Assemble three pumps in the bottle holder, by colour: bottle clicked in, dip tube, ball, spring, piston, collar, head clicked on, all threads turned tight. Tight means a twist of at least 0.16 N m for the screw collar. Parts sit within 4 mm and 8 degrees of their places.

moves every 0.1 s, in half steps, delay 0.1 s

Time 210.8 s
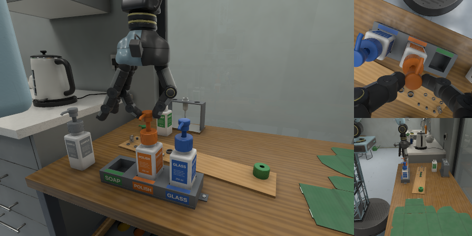C519 R483532354500600500400500503021t500477675i530601675m500521677r470594676e465355317

R500504500
R500504498
hold
R500502500500498500500
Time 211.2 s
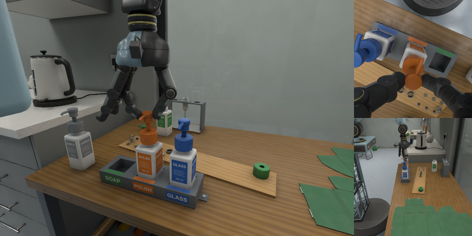C519 R483533354500600500400500503021t500477675i530601675m500521677r470594676e465355317

R500502500
hold
Rt500526488i500507495m500459478r500501500
R500506500t500536480m500446464r500502500
R500508500t500538479m500445462r500501500
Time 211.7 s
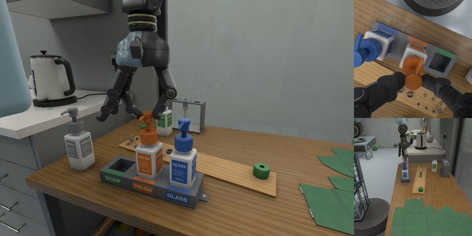C519 R483533354500600500400500502020t500477675i530601674m500521677r470595676e465355317

R500512500m500444462
R500514498r500499500
R500514498
R500514500
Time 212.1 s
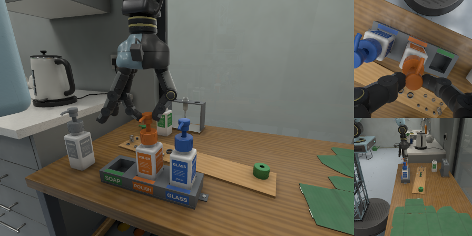C519 R483534354500600500400500502020t500479674i530602674m500522677r470595676e466356318

R500516500
R500518500
hold
hold
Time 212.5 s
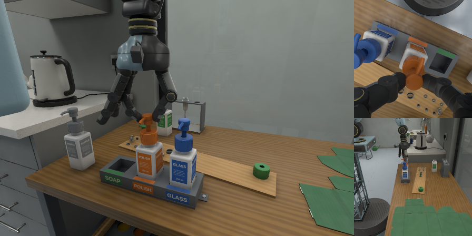C519 R483535354500600500400500502020t500479674i530602674m500522677r470595676e467356319

hold
R500514498
R500518498
R500520498
R500522498
hold
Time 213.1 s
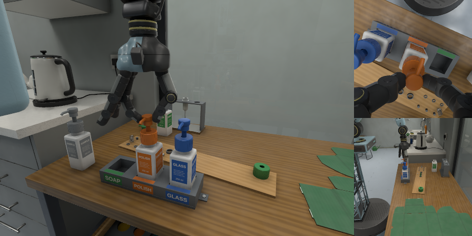C519 R483535354500600500400500502020t500479674i530602674m500522677r470595676e467357319

hold
R500518498
R500512498
R500508498
R500506498
R500506500
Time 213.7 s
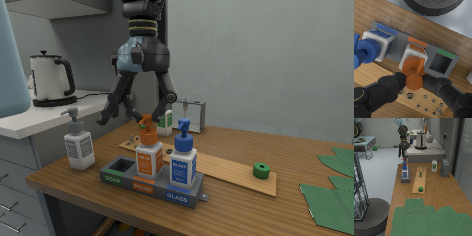C519 R483535354500600500400500502020t500479674i530602674m500522677r470595676e467357319

R500506500
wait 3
Rt500520492i500503498m500467486
R500508498t500500499i500501500m500499500
Rt500499500m500500501
Ri500501499
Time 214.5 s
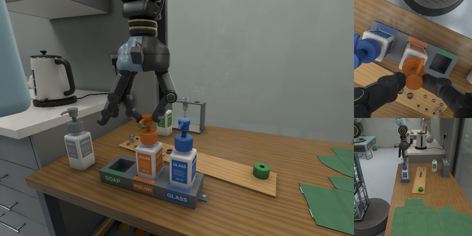C519 R483535354500600500400500502022t500478674i530601675m500523678r470595676e467357319

R500506500m500499500
R500496500t500499500m500500499r500502499
R500470500t500495500i500506497m500504499r500507497
R499450508t500488501i500514491m500509499r500515492
